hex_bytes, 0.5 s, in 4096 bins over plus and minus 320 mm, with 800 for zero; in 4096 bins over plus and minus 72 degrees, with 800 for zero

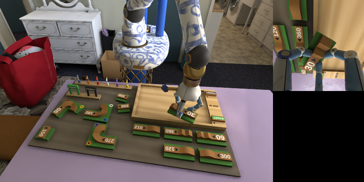R 198 507 472, 0 100 0, 58 0 82, 29, tips 0 -26 133, 18 11 131, -17 12 131. Base. Camera 594, 0 65 76, 100 0 0

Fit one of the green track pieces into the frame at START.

6B992E86F7FB7F7570E6A800800800800800800800800800800800800
